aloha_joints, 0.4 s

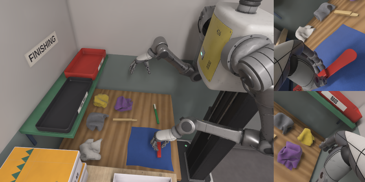R joints -10 10 -15 142 -2 -94 15, 414 -257 269, 0 0 -100, 100 0 0, 104, tips 9 -10 133, 25 112 135, 7 113 135, -11 113 131. L joints -38 8 -37 112 -45 -46 40, 271 160 63, 5 14 -99, -100 2 -5, 15, tips 16 -33 135, 25 -65 136, 7 -65 136, -11 -60 132. Torso joints 937. Base. Camera 395 632 885, 3 -75 -66, -100 -8 4
[-0.663, 0.148, -0.650, 1.950, -0.779, -0.803, 0.696, 0.15, 0.016, -0.033, 0.135, 0.025, -0.065, 0.136, 0.007, -0.065, 0.136, -0.011, -0.060, 0.132, -0.172, 0.166, -0.254, 2.473, -0.038, -1.645, 0.254, 1.00, 0.009, -0.010, 0.133, 0.025, 0.112, 0.135, 0.007, 0.113, 0.135, -0.011, 0.113, 0.131, 0.937, 0.000, 0.000, 0.000]

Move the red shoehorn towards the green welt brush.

[-0.643, 0.162, -0.655, 1.912, -0.793, -0.794, 0.742, 0.00, 0.017, -0.047, 0.131, 0.024, -0.057, 0.134, 0.007, -0.060, 0.133, -0.011, -0.057, 0.131, -0.171, 0.166, -0.255, 2.473, -0.039, -1.646, 0.254, 1.00, 0.009, -0.010, 0.133, 0.025, 0.112, 0.135, 0.007, 0.113, 0.135, -0.011, 0.113, 0.131, 0.937, 0.000, 0.000, 0.000]
